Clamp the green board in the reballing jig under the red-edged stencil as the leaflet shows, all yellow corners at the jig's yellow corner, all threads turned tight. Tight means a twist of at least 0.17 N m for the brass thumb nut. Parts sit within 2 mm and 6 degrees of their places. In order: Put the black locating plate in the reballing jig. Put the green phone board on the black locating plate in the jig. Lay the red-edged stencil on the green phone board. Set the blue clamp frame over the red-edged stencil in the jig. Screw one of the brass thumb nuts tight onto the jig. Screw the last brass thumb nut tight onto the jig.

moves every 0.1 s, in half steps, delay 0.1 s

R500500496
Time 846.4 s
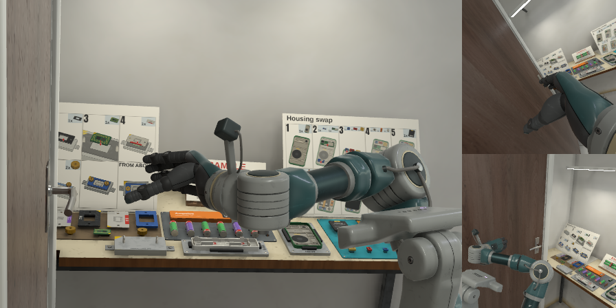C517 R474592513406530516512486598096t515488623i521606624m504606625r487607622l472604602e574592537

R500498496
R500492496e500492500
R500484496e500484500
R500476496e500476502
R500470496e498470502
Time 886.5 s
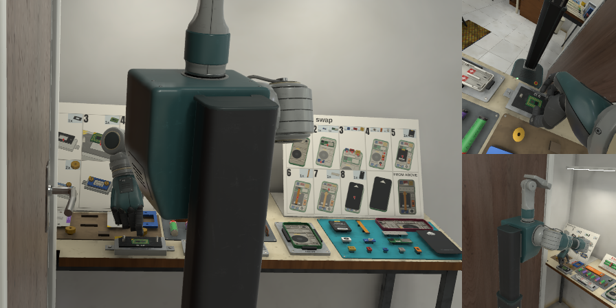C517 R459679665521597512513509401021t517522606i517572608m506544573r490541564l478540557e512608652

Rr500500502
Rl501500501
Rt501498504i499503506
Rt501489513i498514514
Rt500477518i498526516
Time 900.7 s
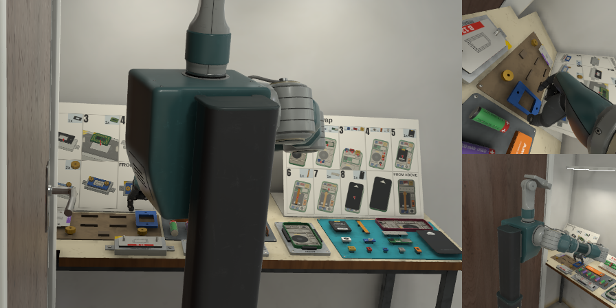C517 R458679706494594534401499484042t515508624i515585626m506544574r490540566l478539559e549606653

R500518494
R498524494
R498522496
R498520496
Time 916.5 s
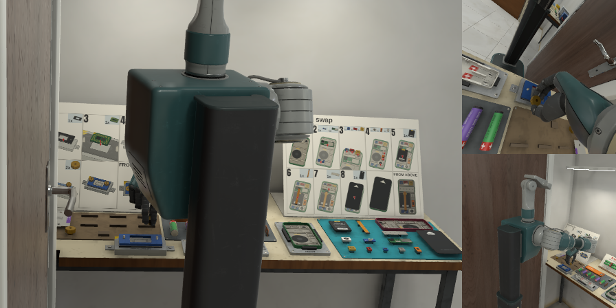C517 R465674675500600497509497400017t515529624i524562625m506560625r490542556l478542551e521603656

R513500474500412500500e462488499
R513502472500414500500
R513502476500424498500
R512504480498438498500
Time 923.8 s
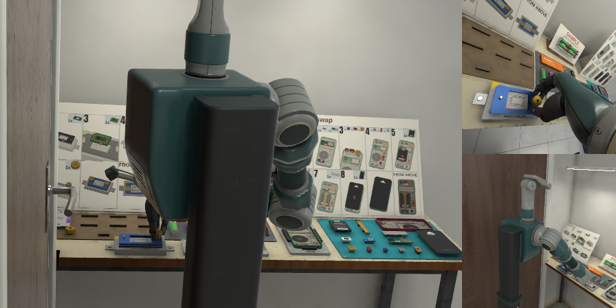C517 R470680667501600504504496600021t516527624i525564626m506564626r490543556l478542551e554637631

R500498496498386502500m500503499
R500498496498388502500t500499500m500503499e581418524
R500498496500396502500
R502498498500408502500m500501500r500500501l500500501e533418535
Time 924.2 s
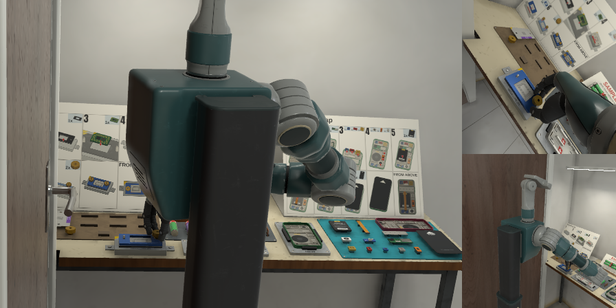C517 R469680667499600502428498570028t516525624i525567626m506567625r490543556l478542551e571621636

R502498500498416502500e509408548
R502496502498426502500r500499502e493412548
R500496504498436502500m500501500l500499501e485432538
R502498504498440502500i499501500r500498503l500499501
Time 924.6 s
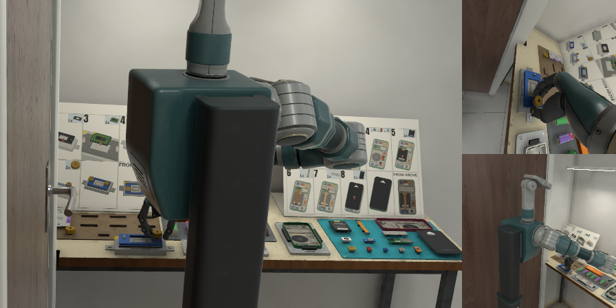C517 R469680667497600501402497517028t516525624i525568626m506568625r490542558l478542552e570605646

R500500502498438500500r500497504l501498503
R498500498500430500500t499500500e464508515
R496498498500424502500r500499503
R496496498498416502500r500500502l500500502e438514519
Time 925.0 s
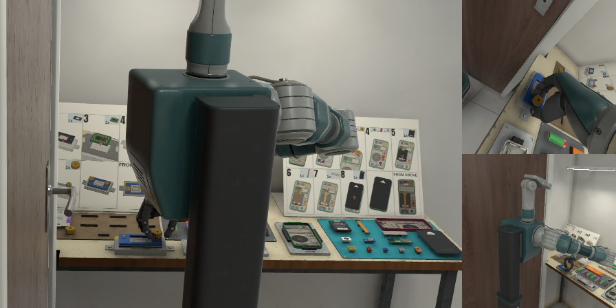C517 R470680667497600499405497469029t515525624i524568626m506569625r490539562l479539555e563605649

R498498496498402500500r500500502
R496498498500390500500r500500502l500500502
R496498498500386500500l500500502e385502525
R498498498500386500500r500501501
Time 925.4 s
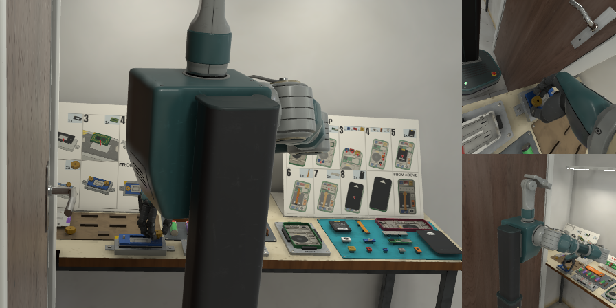C517 R469680667498600497451496413029t515525624i524568626m506569625r490539564l478539557e543607654

R500498498500386498500r500501501l500500502e386488511
R500498498502386498500r500501501
R498498500502386498500
R500500498502386498500l501500500e424482498
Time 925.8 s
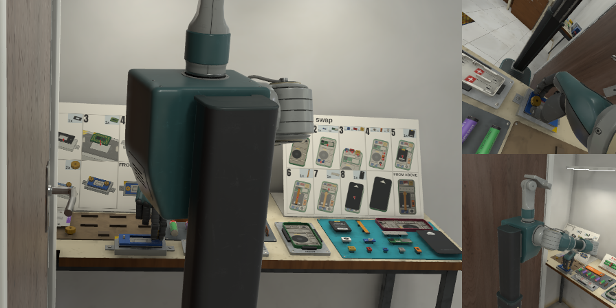C517 R469679667500600496532496405029t515525624i524568626m506569625r490540566l478539559e522605655

R500500498502388498500
R500498498502408498500
R500498500502450498500
R500500500
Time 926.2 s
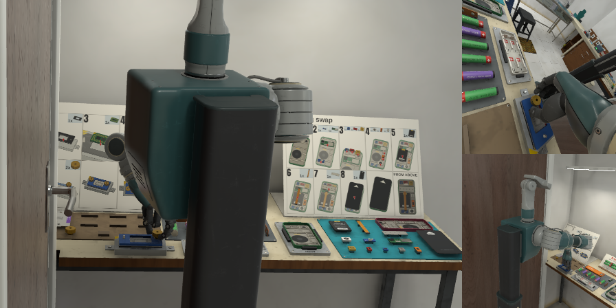C517 R469679667503600497586496450029t515525624i524568626m506569625r490540566l479539559e514601655

hold
hold
hold
Rt500502500i500497500m500498500
Rt500505500i500494500m500495500
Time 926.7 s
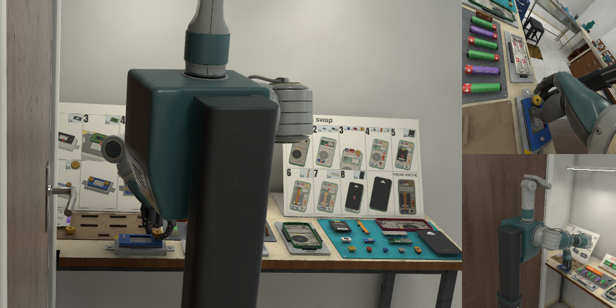C517 R469679667503600498587496452028t515525624i524568626m506568625r490540566l479539559e514601655

R500500498500502500500
Rt500504500i500495500m500495500
Rt500499500i499498500m500499500
R500498496500508500500t502515495i498491497m500493497r500500499l500500499
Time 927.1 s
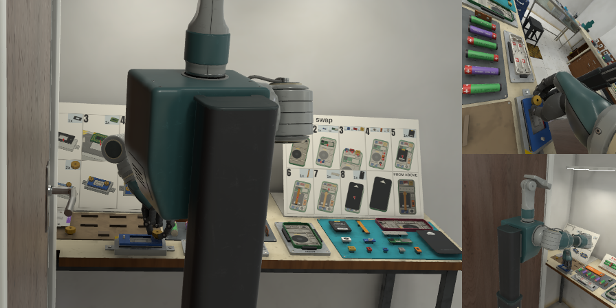C517 R469679667503600498587496451020t515528624i524564626m506564626r490540566l479539559e514601655

R500498498502548500500t503530488i497485494m499487493r500500497l500500497e508506500
R500500498502590500500t504534485i497482493m499485493
R500500498500608500500t504532487m499487494r500500497
R502498498500612500500t506531487r500500497l501501498e564516503
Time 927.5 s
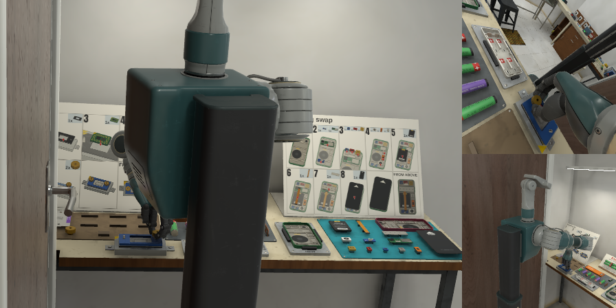C517 R469680667502600497549496413016t513531623i524563625m505561624r490540563l479539557e520604655

R502498496500612500500t506529488l501501498
R502500496502612500500t506526489i498484494m501490496r500500497l500501498
R502500496502614500500t506524491i498486495m501492497l500500498e608510492
R502500494500614500500t506521493i498487496m500493498r500501497l500500498
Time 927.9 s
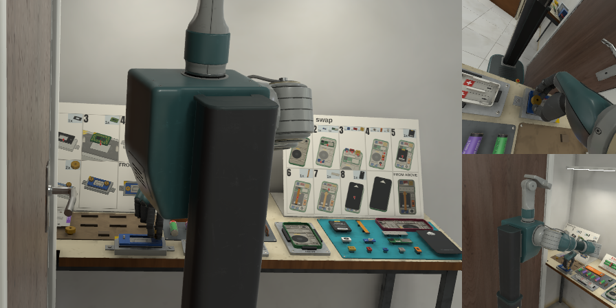C517 R469680667500600497468497405016t513531623i525562625m506561624r490540559l479541554e540607655

R502500494500612502500t506519493i497489496l500500498e612498477
R502500494500610502500t506518495m500494498l500501498
R502500494502598500500t505516495i498490497m500495498r499501499
R502500494502584500500r499501499e560472487
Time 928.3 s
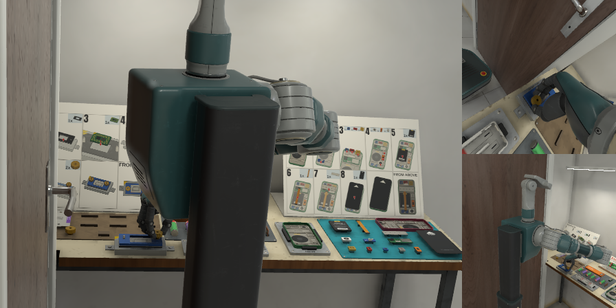C517 R469679668498600498410497456017t514531624i524563625m506562625r490541557l478541552e561605650

R502502494502576500500
R500502494500568500500t505517494i498488496m500494497r500501499
R500500492500560502500t505519494i498487496m500493497e526492489
R500500490500556500500t505521493i497486495m500492497r500501499e526522479
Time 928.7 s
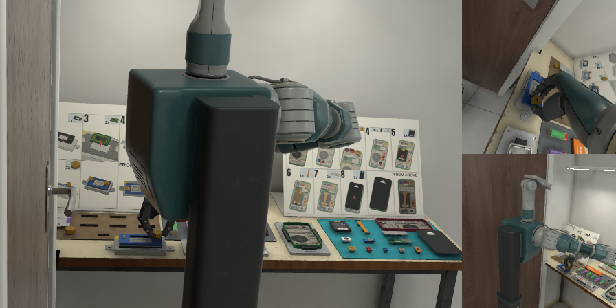C517 R470679668497600500400497506016t515531624i524563626m505562624r490542556l478541551e568600648

R498500490502556500500t505523492i497485495m500491497e523550469
R496502490502566500500e519580456
R498500492502576498500t505522492e507588454
R498500492502586498500t505521493i498486495m500492497e487580462
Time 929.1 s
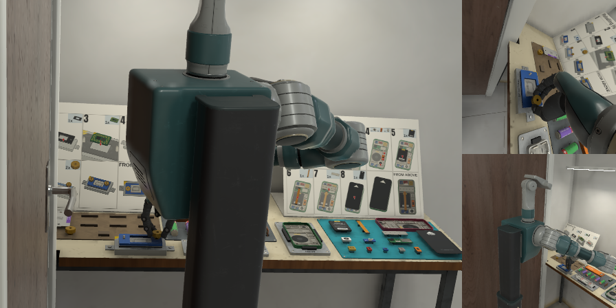C517 R470679667497600501415497552016t514532624i524563626m505562625r490543556l478541551e572614640

R496500494502600498500t505519493i497486495e463578473
R496500494502610500500t505518494i497487495m500493497
R496500496504614500500t504517494i497488496m501494497
R496500496502614498500e398564488
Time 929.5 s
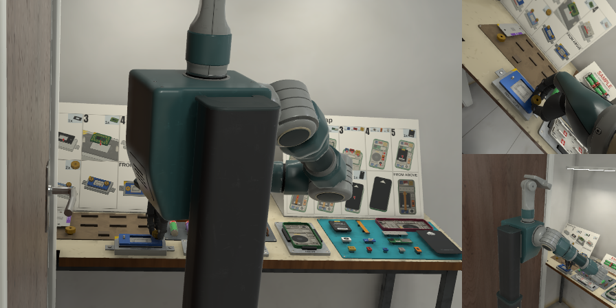C517 R470680667498600503477497597016t515531624i524563625m506561624r490543556l478541551e560631635

R494498498502612496500t504519494i498487496e388548497
R494498498502596496500t504521492i498486495m500493497
R496498498502554498500t505523492
hold
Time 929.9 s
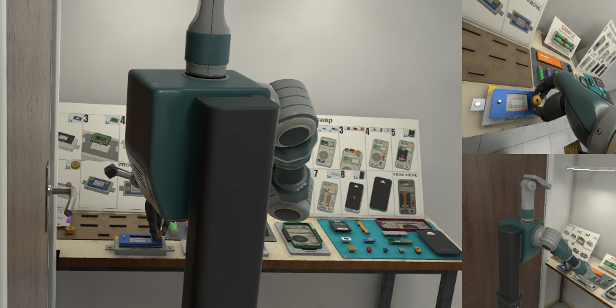C517 R470680667501600503540497592016t513531624i524562625m506561624r490543556l478541551e542639633

Rm499492497
hold
Rt504514496i498492498m500496499
Rt500502500i500499500m501500500
